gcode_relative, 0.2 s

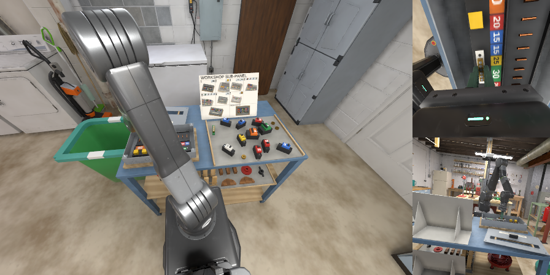R 422 147 59, -1 0 -100, 100 -6 -1, 11. Camera -91 -13 667, 66 -12 -74, -18 -98 0

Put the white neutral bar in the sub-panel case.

G91 G1 X-0.3 Y0.2 Z-1.1 A0.0 B0.0 C0.0 S0.5
